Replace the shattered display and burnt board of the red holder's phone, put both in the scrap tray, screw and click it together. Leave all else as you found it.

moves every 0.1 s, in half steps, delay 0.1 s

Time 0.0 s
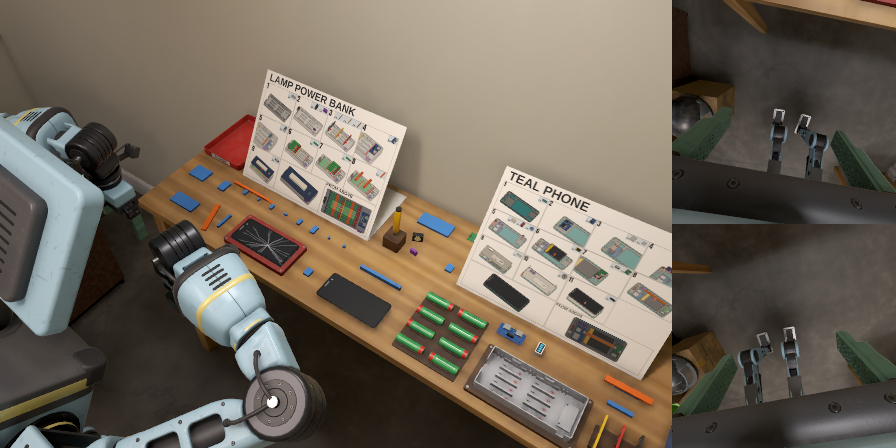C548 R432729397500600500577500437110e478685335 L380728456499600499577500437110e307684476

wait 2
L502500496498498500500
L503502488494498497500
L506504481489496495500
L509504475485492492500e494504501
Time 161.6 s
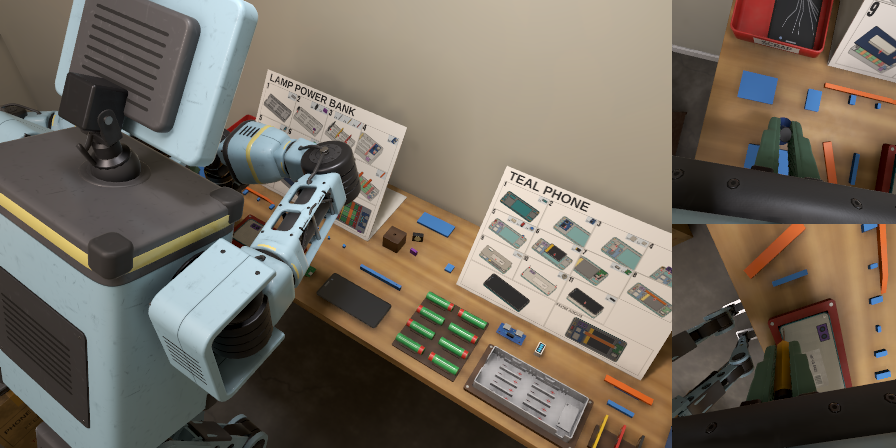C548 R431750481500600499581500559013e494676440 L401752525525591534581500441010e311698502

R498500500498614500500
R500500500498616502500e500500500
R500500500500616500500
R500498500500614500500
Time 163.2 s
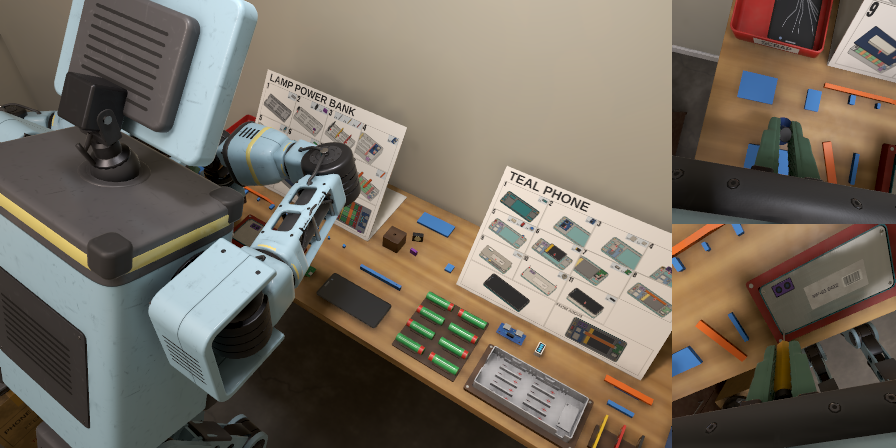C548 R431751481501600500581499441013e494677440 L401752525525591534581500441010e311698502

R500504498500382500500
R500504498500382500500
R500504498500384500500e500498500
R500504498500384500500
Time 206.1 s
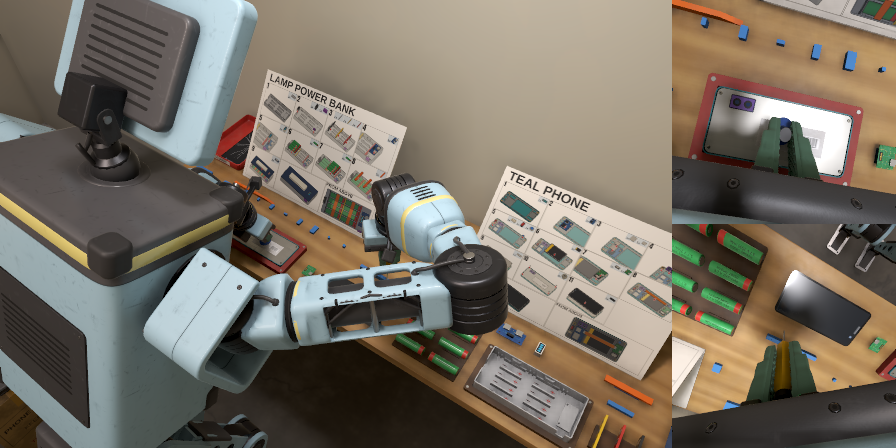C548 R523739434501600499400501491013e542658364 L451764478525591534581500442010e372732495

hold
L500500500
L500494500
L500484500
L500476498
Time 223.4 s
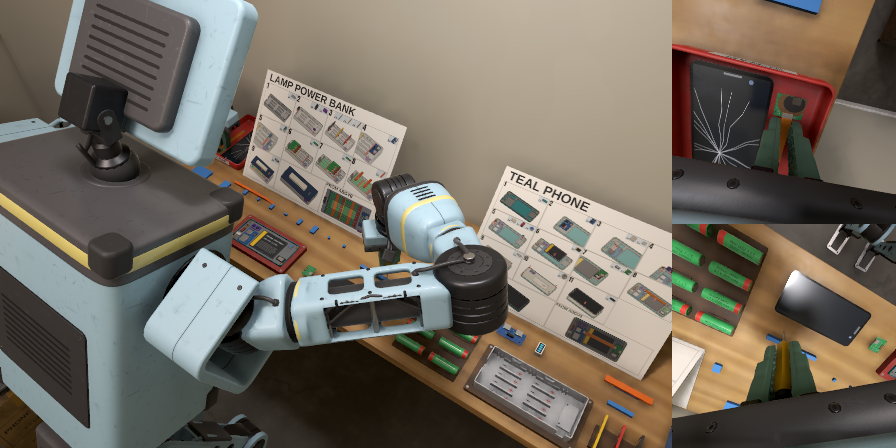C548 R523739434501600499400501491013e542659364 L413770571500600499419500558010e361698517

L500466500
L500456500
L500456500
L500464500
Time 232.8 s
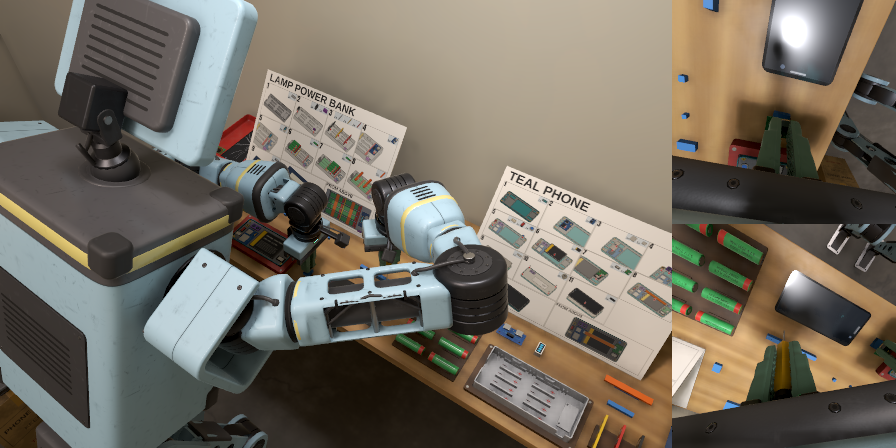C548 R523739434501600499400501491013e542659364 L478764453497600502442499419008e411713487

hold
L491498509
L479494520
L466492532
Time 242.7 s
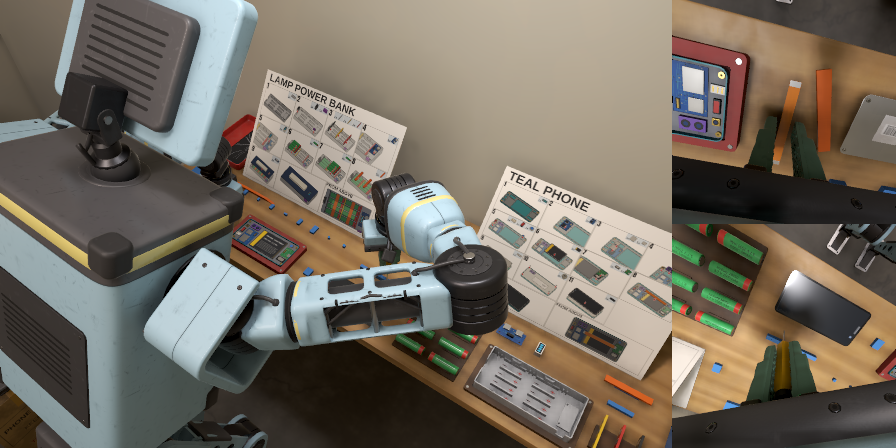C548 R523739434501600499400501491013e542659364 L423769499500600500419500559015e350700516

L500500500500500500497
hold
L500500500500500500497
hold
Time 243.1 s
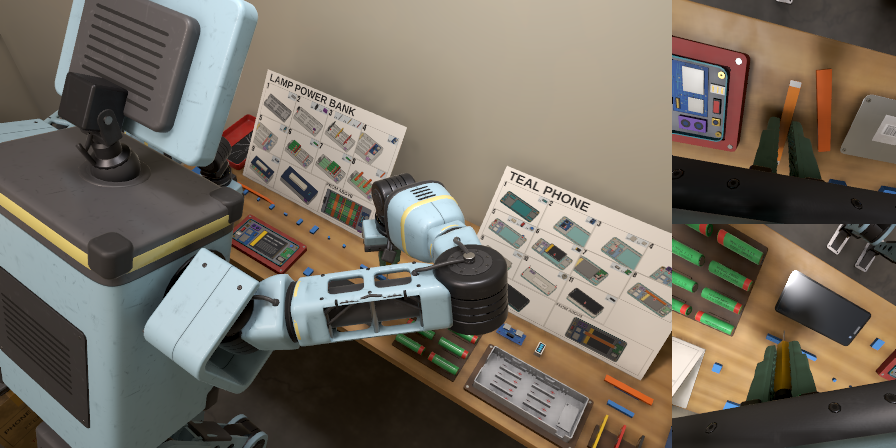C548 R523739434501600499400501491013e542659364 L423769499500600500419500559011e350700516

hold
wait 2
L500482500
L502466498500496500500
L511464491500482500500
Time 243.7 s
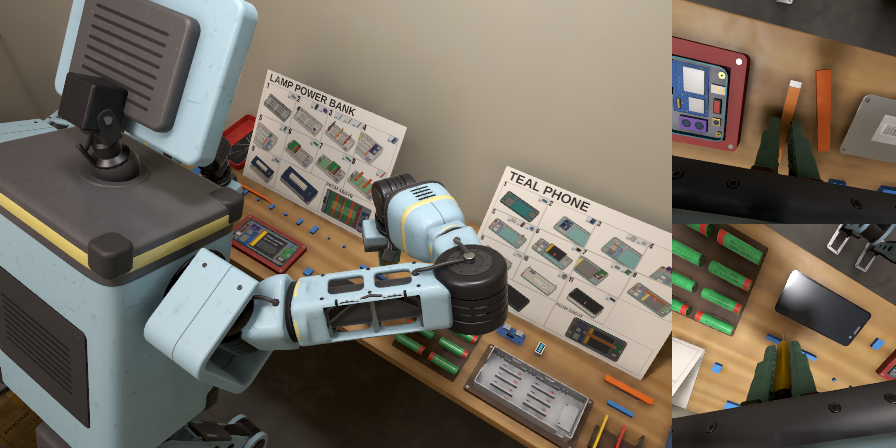C548 R523739434501600499400501491013e542659364 L423767499500600500419500558010e349699516

L520472482498466500500
L531484476498450500500
L536494470500440500500
L538500469500436500500
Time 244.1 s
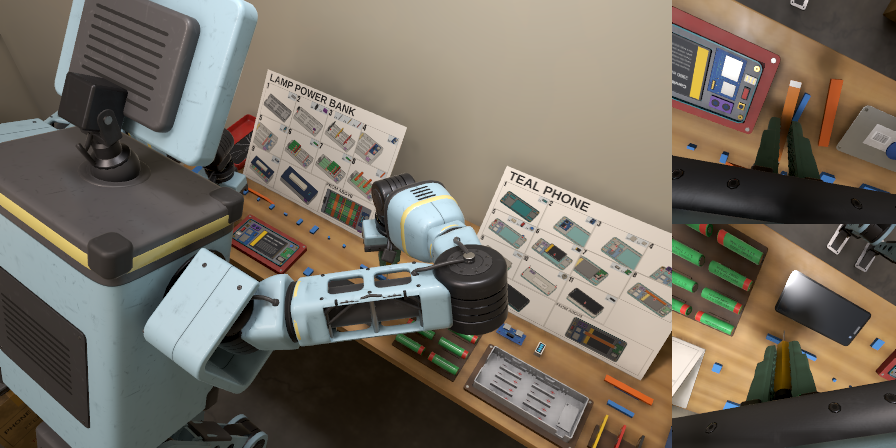C548 R523739434501600499400501491013e542659364 L427762496500600499407500538010e353699517

L540498469500434500500
L540500469500434500500
L538500469500436500500
L538500469500436500500e546516488
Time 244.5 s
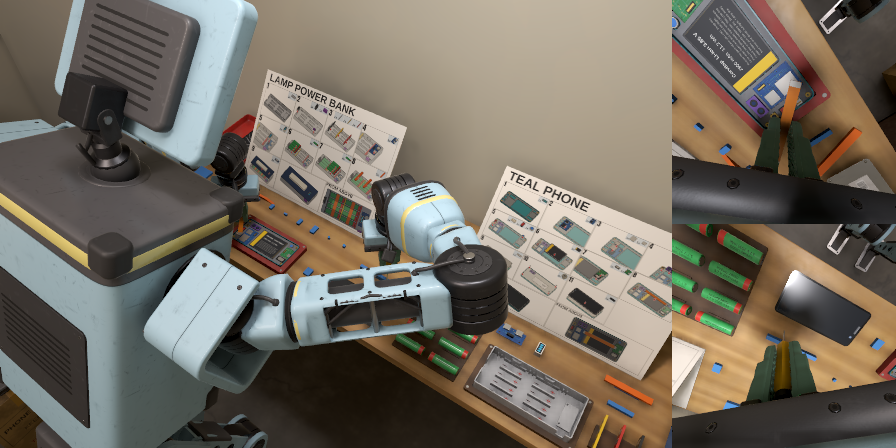C548 R523739434501600499400501491013e542659364 L437762488500600499401500485010e365706514

L540500469500436500500
L540500469500434500500
L538500469500436500500
L536502472500440500500
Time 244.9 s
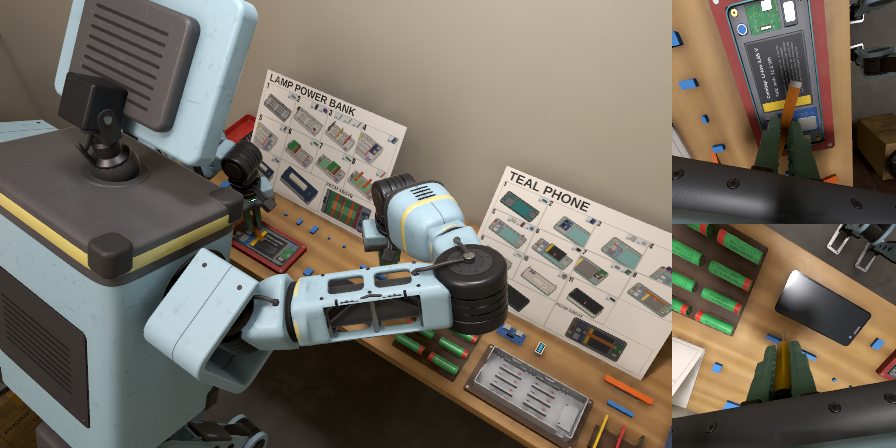C548 R523739434501600499400501491013e542659364 L444762482500600499416499445010e373709511

L534506474500448500500
L527516477500468500500
L522524483
L513518490
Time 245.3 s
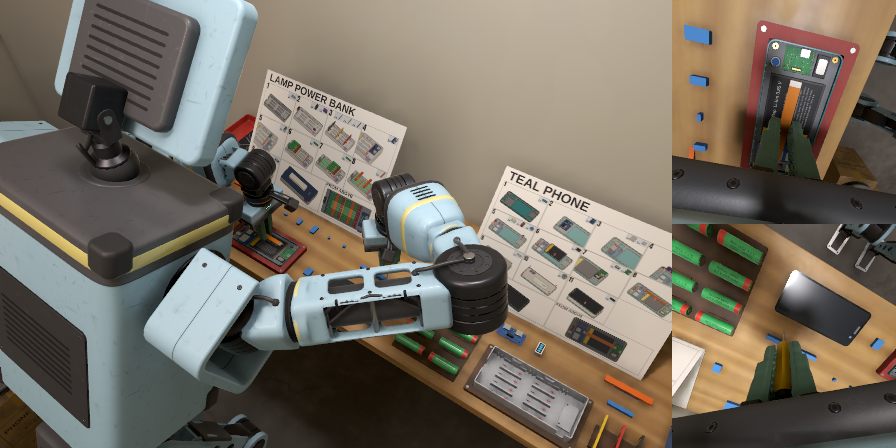C548 R523739434501600499400501491013e542659364 L452764476499600499442499419010e382714506

hold
hold
hold
L498502500
L498504500
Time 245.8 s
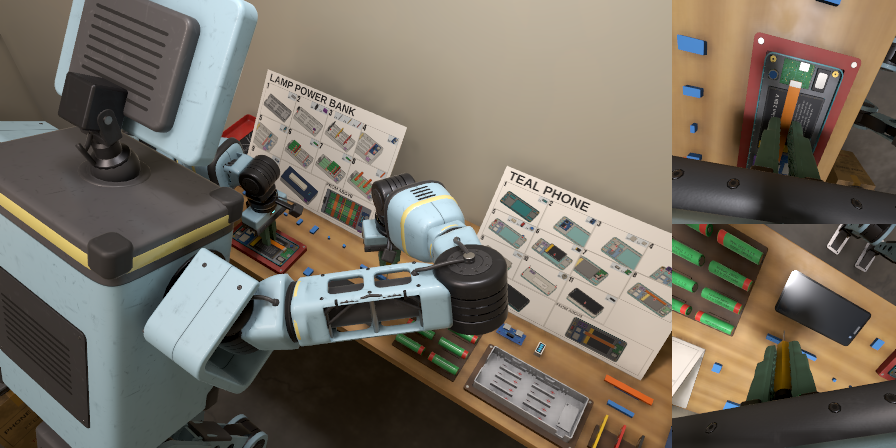C548 R523739434501600499400501491013e542659364 L453765475500600499442499419010e382715505

L500506500
L500506500
hold
L500504500
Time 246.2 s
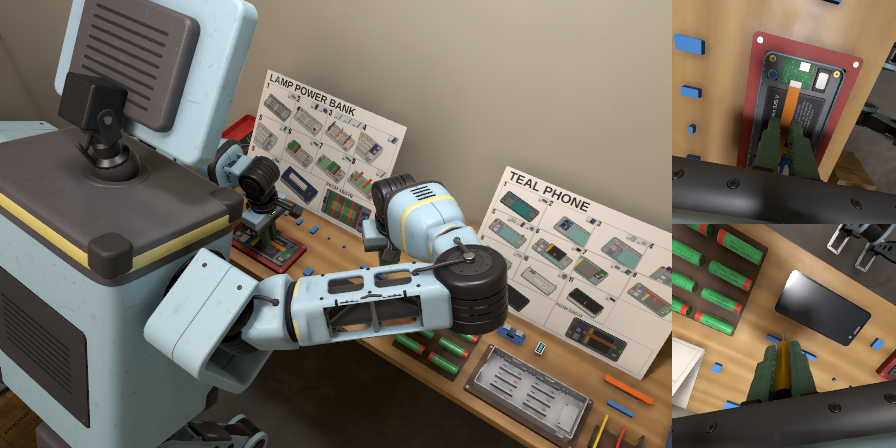C548 R523739434501600499400501491013e542659364 L453767475500600499441499419010e382715505

hold
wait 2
L500500500500500500504
hold
hold
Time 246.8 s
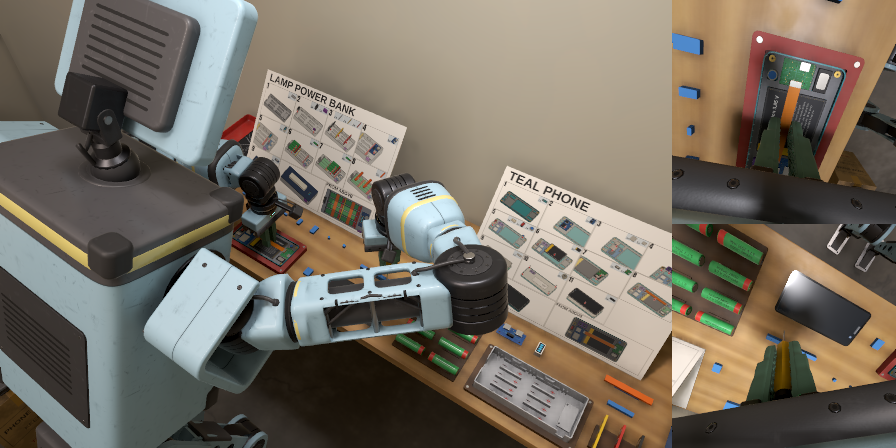C548 R523739434501600499400501491013e542659364 L453767475500600500441499419010e382715505

hold
hold
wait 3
L500496500
L500492500500500500486
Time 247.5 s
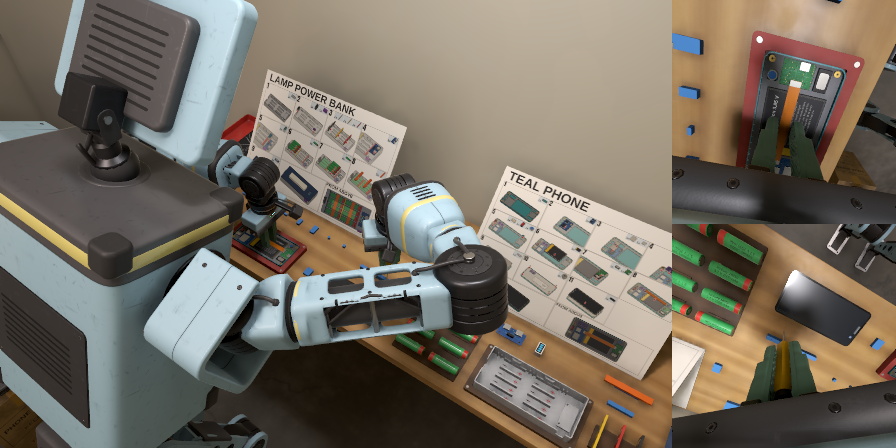C548 R523739434501600499400501491013e542659364 L453767475500600499441499419014e382715505

hold
hold
hold
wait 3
L500506500
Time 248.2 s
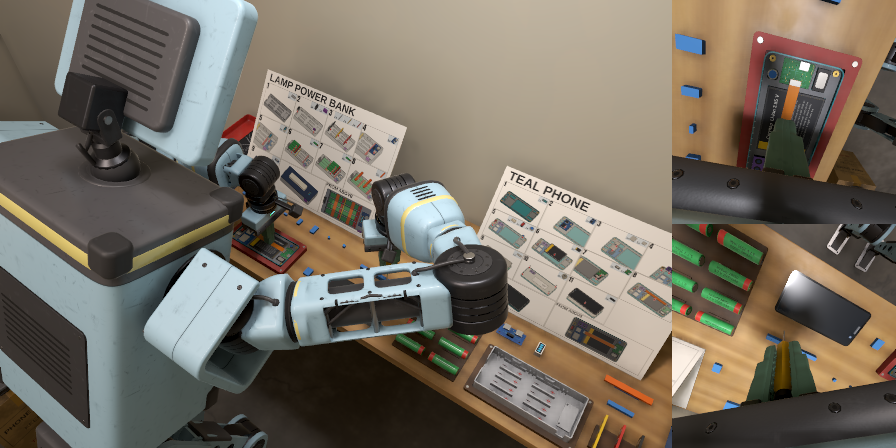C548 R523739434501600499400501491013e542659364 L453766475500600499441499419000e382715505

L500510500
L500510500
L500510500
L500512500
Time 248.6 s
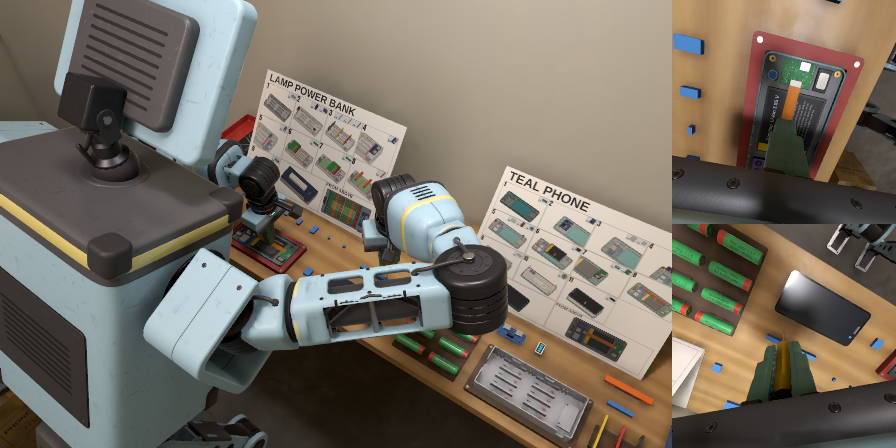C548 R523739434501600499400501491013e542659364 L453767475500600500441500419000e382715505

L500514500
hold
hold
L500496500
L498476500
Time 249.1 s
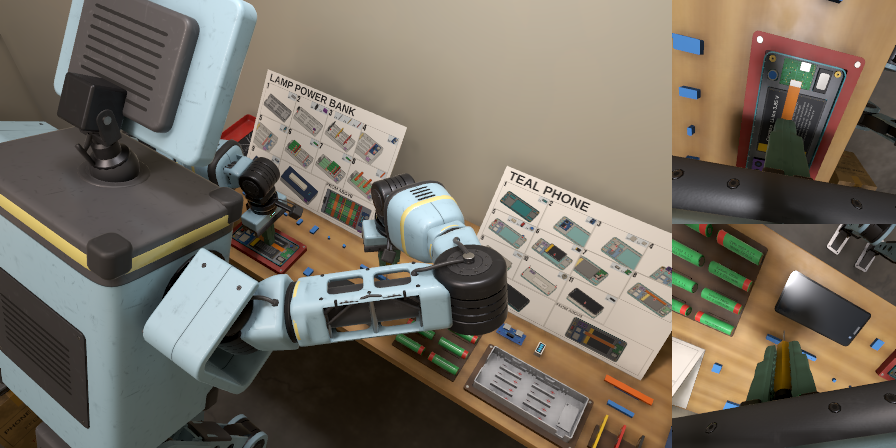C548 R523739434501600499400501491013e542659364 L453767475500600500441500419000e382715505

L491448505500494500500
L478434515500486500500
L449452534500464500500e450480526
L425482549498446500540
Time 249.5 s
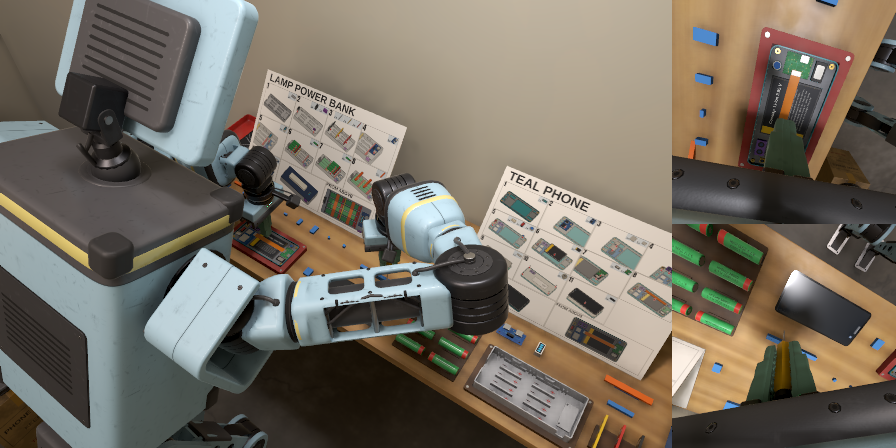C548 R523739434501600499400501491013e542659364 L450756478500600500448500415000e377711509

L412498559498436500540
L410500561500434500540
L410500561500434502528
L412500561500436502500
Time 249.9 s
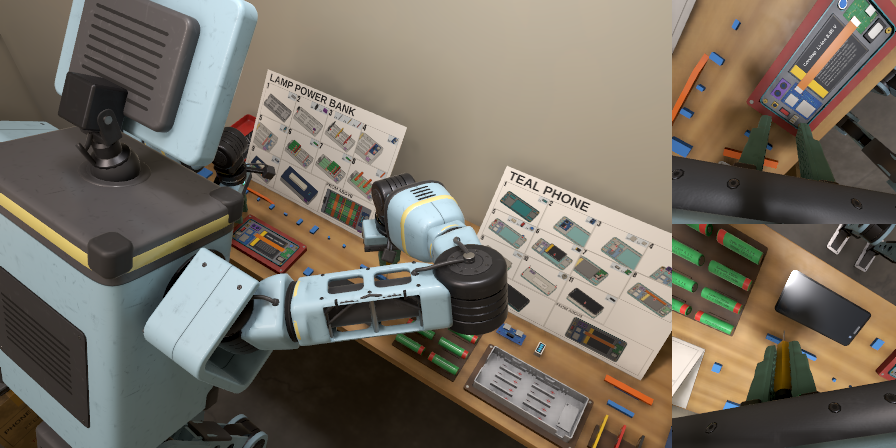C548 R523739435501600499400501491013e542659364 L433755489500600499487499401036e360711511

L412500561500436500500
L410500559500436500500
L408500559500434502500
L410500559500436502500e407462484
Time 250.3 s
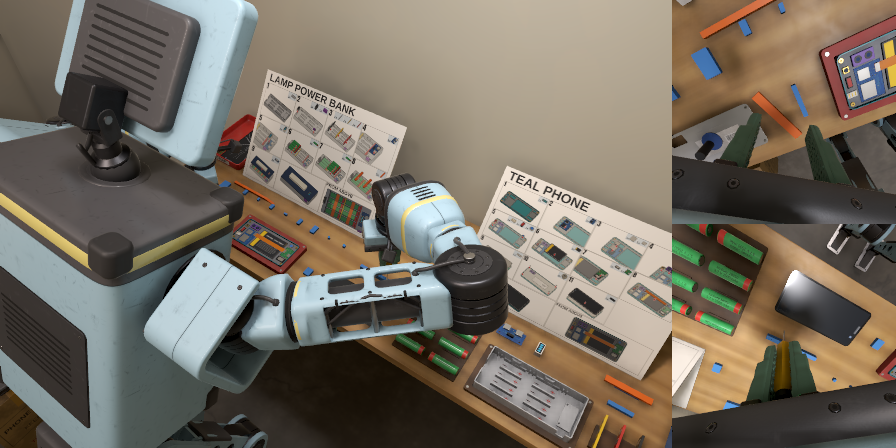C548 R523739434501600499400501491013e542659364 L411755503500600499540499409050e333707510

L416500558500440500500e413458483
L425500553500446500500e428460481
L441500539500458500500
L460498527500470500500
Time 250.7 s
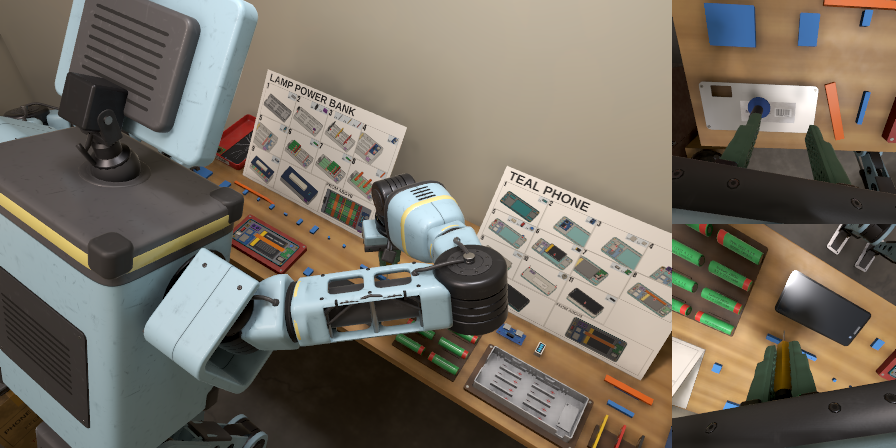C548 R523739434501600499400501491013e542658364 L394755515500600499575499434050e317698506

L480502512
L495500505500496500500
hold
L500500500
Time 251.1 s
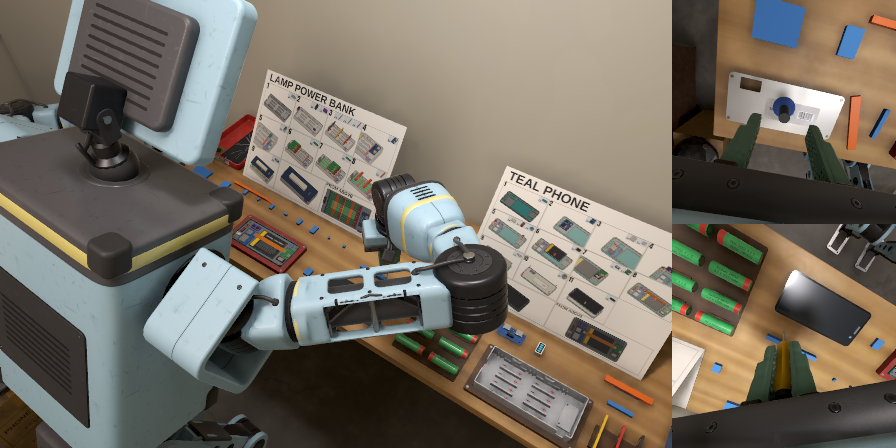C548 R523739434501600499400501491013e542658364 L391755517500600499581499442050e315697505

L500502500
L500514500
L502526502
L502534502
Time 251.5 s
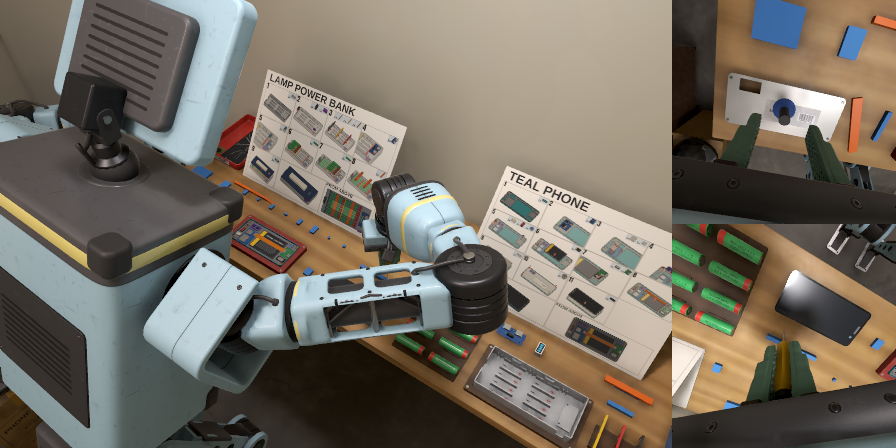C548 R523739434501600499400501491013e542658364 L391758517500600499581499441050e315698505

L502536502502500500475
L500534500
L500530500
L500518500
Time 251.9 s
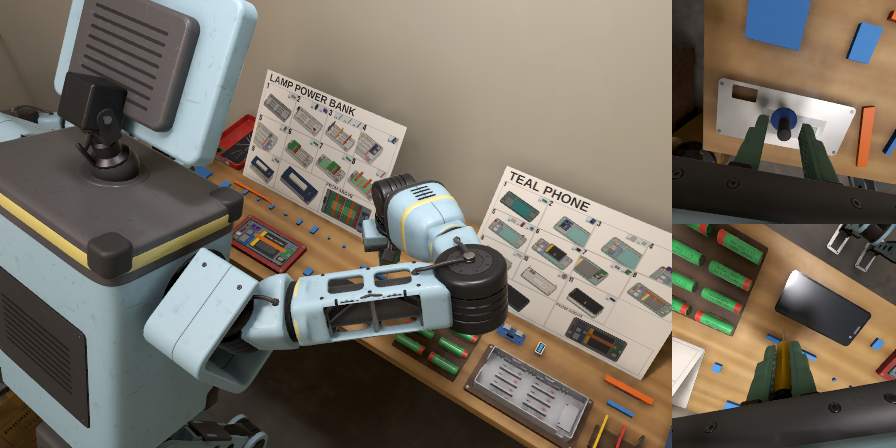C548 R523739434501600499400501491013e542658364 L391765518500600500581500441025e316701504

hold
L500500500
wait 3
L500500500500500500497
hold
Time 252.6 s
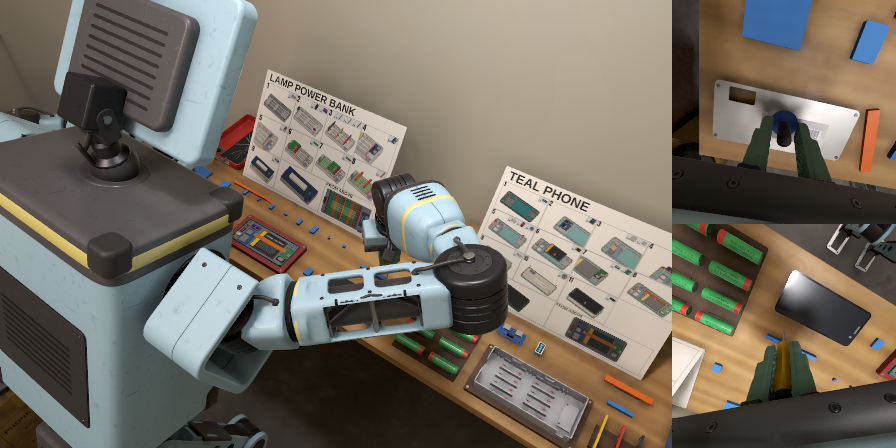C548 R523739434501600499400501491013e542658364 L391766518500600500581500441022e316701504

L500500500500500500497
hold
L500500500500500500497
hold
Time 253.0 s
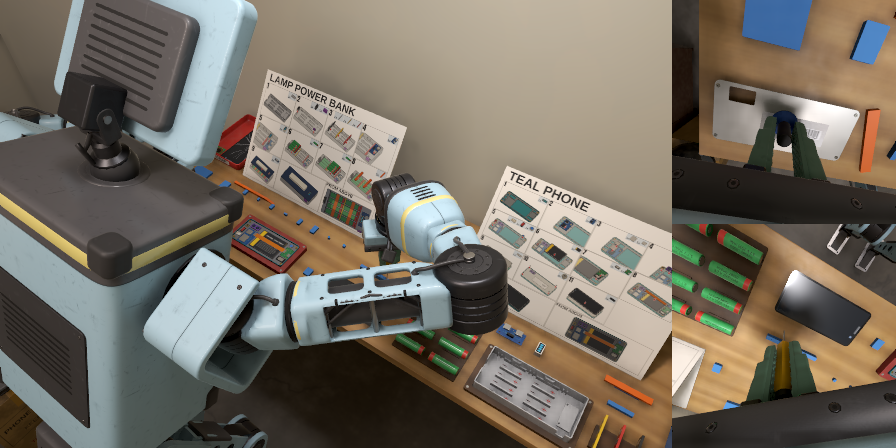C548 R523739434501600499400501491013e542658364 L391766518500600500581500441016e316701504

L500500500500500500497
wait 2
L500500500500500500497
hold
L500500500500500500496
L500500500500500500509
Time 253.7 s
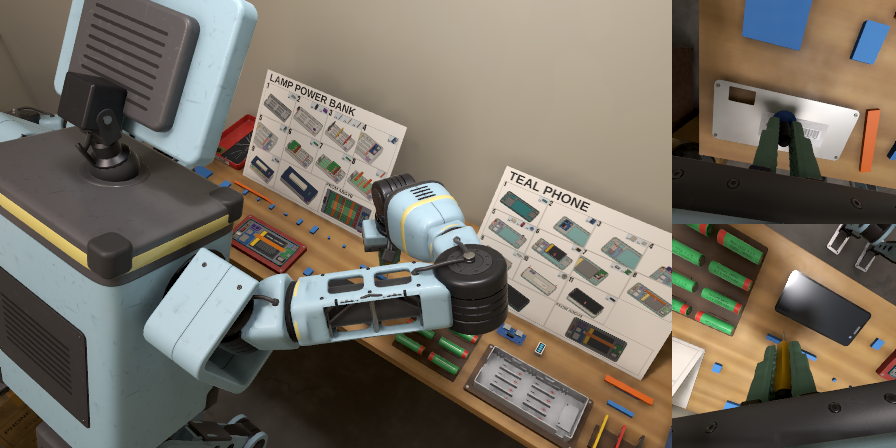C548 R523739434501600499400501491013e542658364 L391766518500600500581500441012e316701504

L500500500500500500497
hold
L500500500500500500509
L500500500500500500509
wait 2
L500500500500500500504
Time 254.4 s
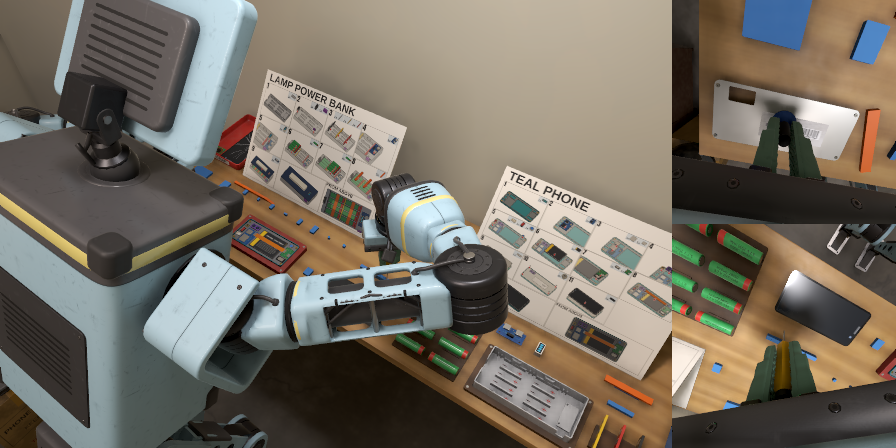C548 R523739434501600499400501491013e542658364 L391766518500600500581500441012e316701504

hold
L500496500
L500490500500500500504
L500482500
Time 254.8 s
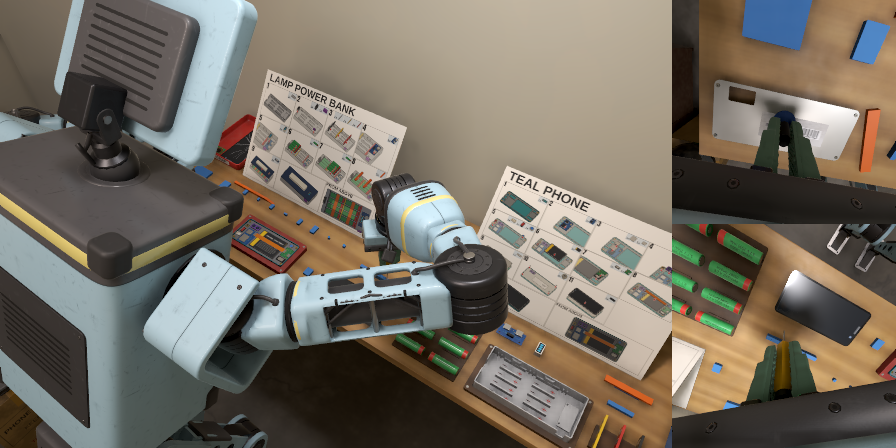C548 R523739434501600499400501491013e542658364 L391765518500600500581500441011e316701504

L500476500
L500470500
L500470500
L500482500
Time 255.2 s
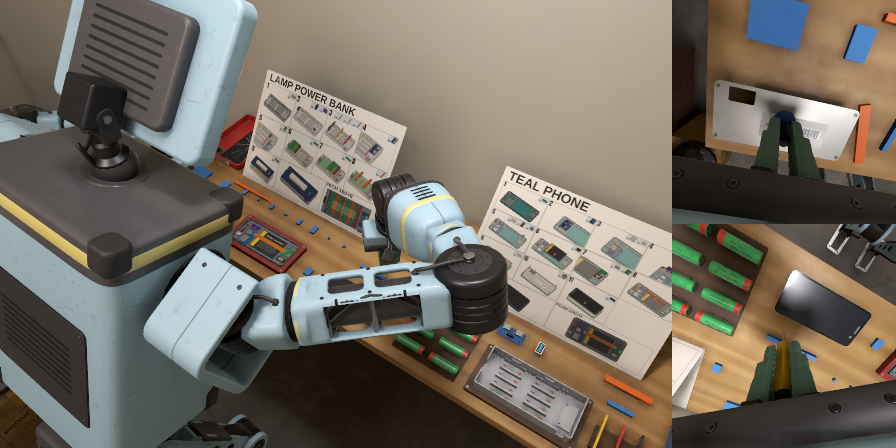C548 R523739434501600499400501491013e542658364 L391760518500600500581500441011e315699504

L500494500
hold
hold
L513498492
L529498481
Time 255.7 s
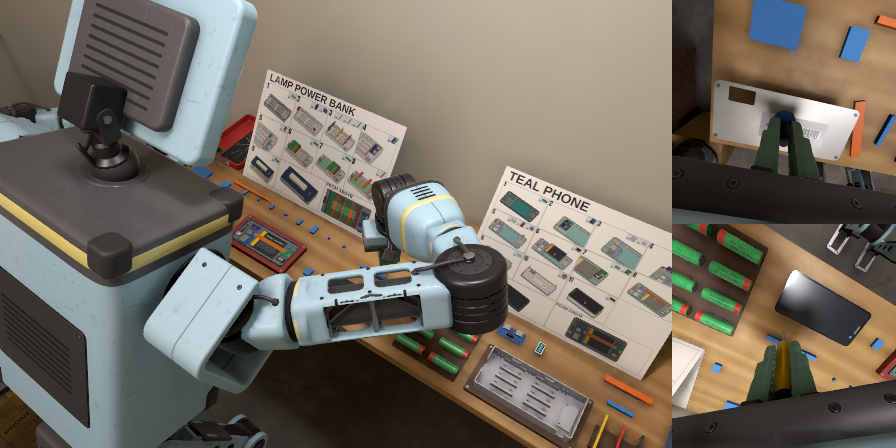C548 R523739434501600499400501491013e542658364 L391758517500600500581500441011e316699505

L549500466
L566498454
L579498446
L584498442e589538517
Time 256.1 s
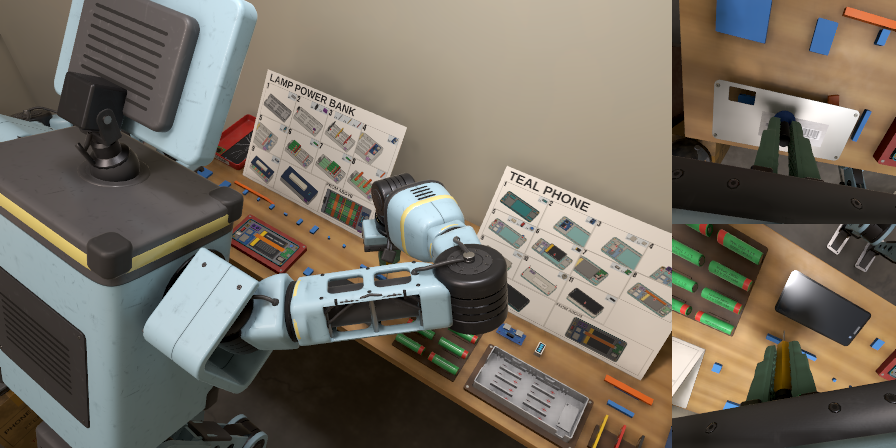C548 R523739434501600499400501491013e542658364 L403758509500600500581500441011e328707508

L588498439
L588496439
L588496439
L586498438e602508505
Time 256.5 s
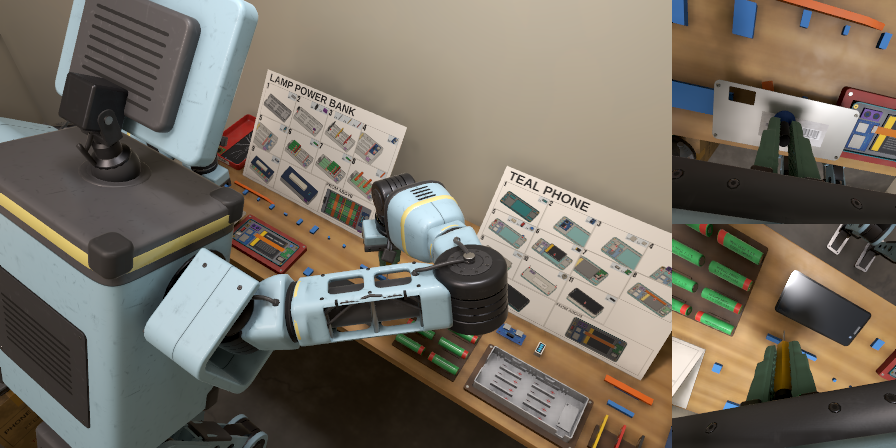C548 R523739434501600499400501491013e542659364 L422757496500600500581500441011e350715509

L586498438e602494505
L588496441e602484503
L580504444e592492493
L571510450
